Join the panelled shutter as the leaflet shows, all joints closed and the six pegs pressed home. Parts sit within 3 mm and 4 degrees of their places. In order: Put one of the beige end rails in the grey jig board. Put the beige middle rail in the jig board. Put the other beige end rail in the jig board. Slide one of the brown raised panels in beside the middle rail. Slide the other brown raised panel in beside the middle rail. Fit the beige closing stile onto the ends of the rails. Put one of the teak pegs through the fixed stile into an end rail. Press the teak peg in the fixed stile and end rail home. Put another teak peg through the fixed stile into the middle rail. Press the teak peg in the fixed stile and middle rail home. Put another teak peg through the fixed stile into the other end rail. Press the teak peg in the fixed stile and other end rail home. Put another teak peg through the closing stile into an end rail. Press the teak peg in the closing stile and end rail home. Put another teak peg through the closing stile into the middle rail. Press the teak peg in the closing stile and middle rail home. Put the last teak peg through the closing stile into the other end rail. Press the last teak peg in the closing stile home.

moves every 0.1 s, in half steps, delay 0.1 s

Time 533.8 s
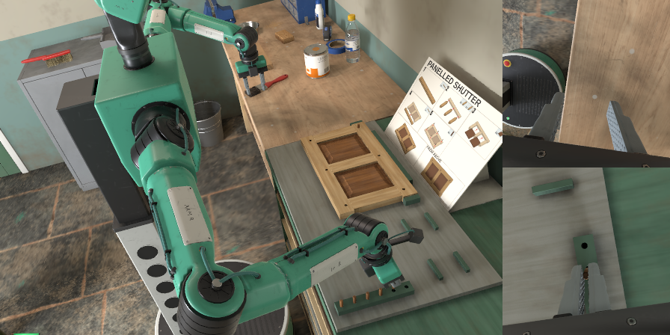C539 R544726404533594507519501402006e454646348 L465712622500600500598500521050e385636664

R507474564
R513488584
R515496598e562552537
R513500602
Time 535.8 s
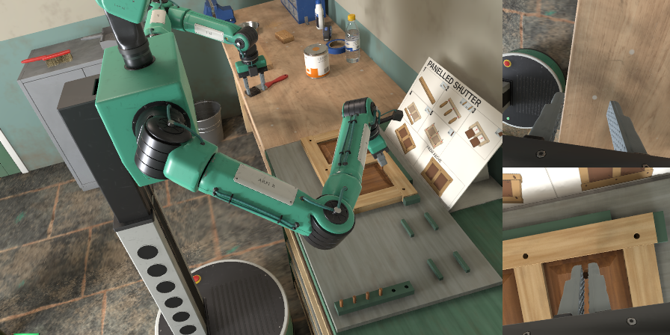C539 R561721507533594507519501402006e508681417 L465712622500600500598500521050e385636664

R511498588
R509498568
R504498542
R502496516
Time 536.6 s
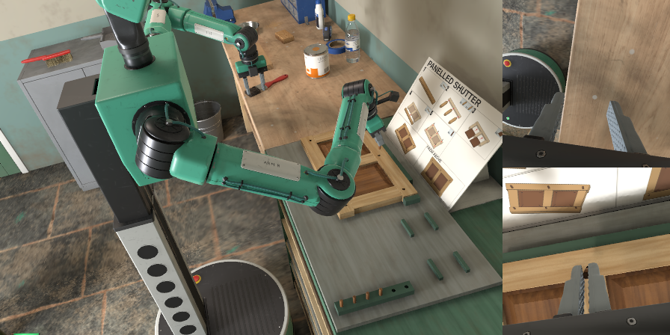C539 R564722528533594507519501402006e512680438 L465712622500600500598500521050e385636664

hold
R496498496
hold
hold
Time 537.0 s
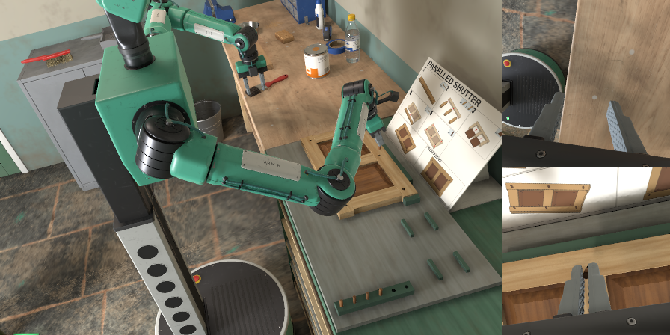C539 R564722528533594507519501402006e512680438 L465712622500600500598500521050e385636664

hold
R498516498498498500500
R498532500
R498532500
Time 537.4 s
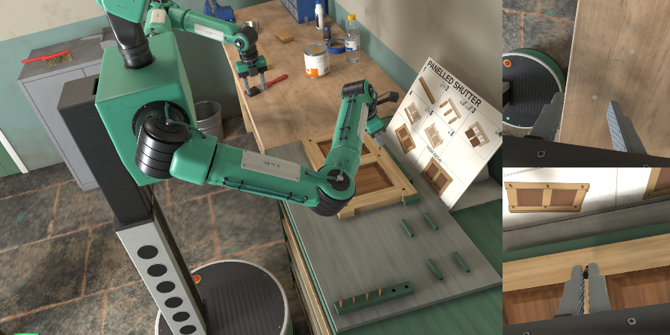C539 R564723528533594507519501402006e512680438 L465712622500600500598500521050e385636664

R498524498
R496524498
R496526498500500498516
R498516498
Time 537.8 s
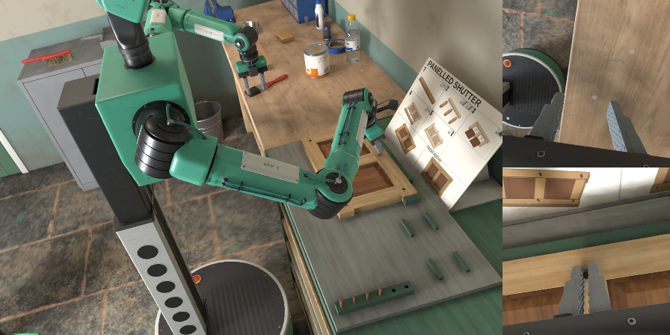C539 R564730528533594507520500402006e510683439 L465712622500600500598500521050e385636664

R498504498500500500500
hold
R500494496
R500484494
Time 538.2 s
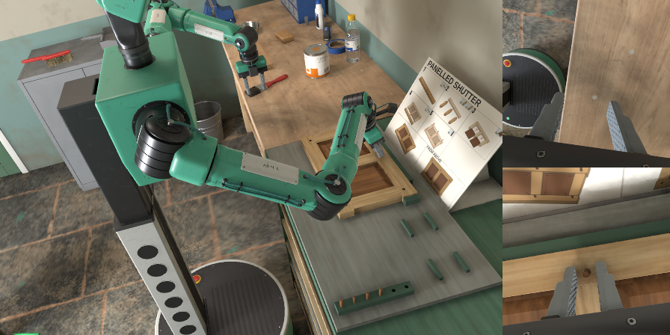C539 R564732529533594507520500402022e510684439 L465712622500600500598500521050e385636664

R500476490
R498482480
R498492474e504492478
R498504480
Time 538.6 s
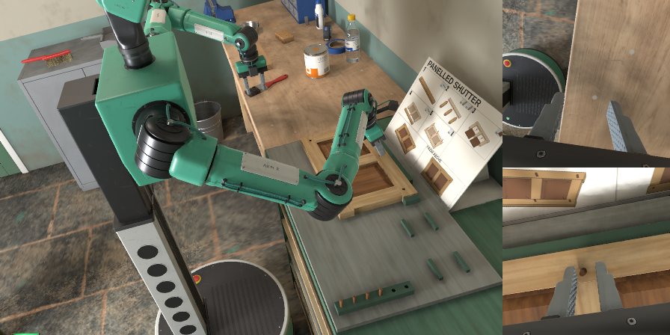C539 R564729527533594507520500402022e510683437 L465712622500600500598500521050e385636664

R500512492
R500524498
R502528500
R500530498
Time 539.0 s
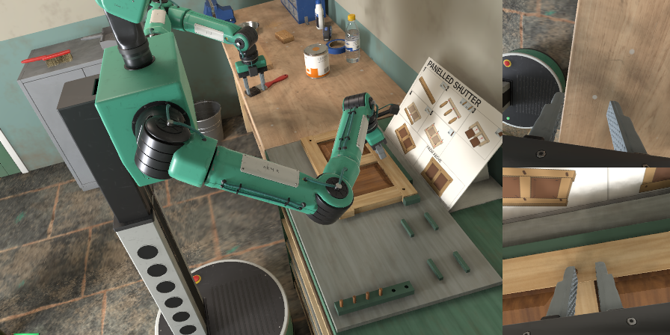C539 R564731524534594507520500402022e510683434 L465712622500600500598500521050e385636664

R500524496
R498506496
R496488500
R494484514
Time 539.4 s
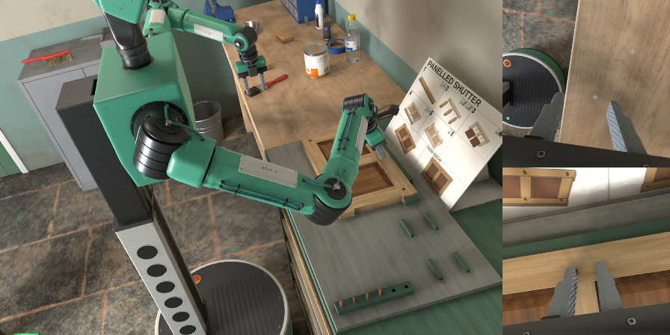C539 R564731524534594508520501402022e510684434 L465712622500600500598500521050e386636664

R494490524
R496508518
R500522504
R500520498
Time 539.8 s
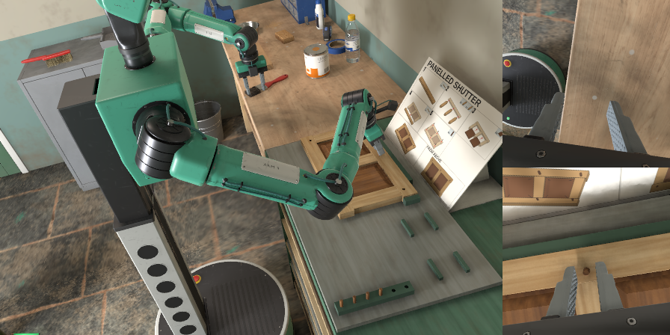C539 R564730529533594506520500402022e510683438 L465712622500600500598500521050e385636664

R500508496
hold
R498498498500500500478
hold
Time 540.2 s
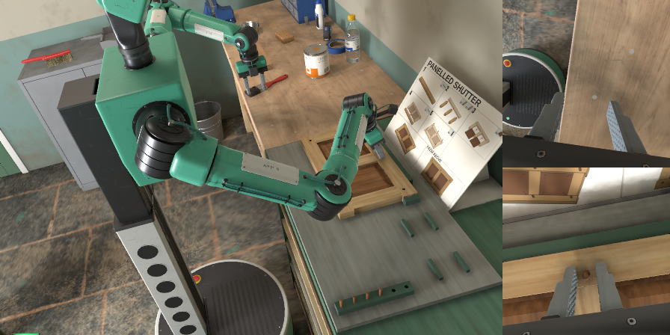C539 R564733528533594507520500402022e510685439 L465712622500600500598500521050e385636664

hold
R498498498
hold
R498494498
R498492498
hold
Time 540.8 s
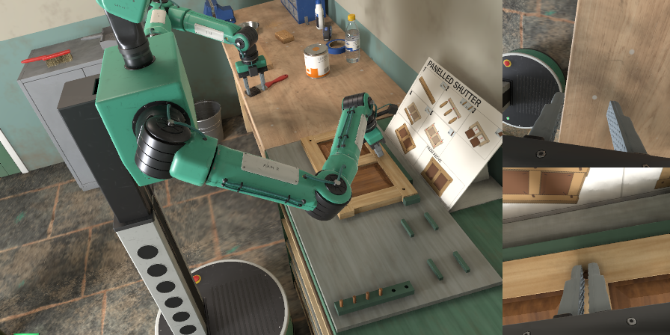C539 R564733529533594506520500402006e510685439 L465712622500600500598500521050e385636664

hold
R498494498
R498498498502500500516
hold
hold
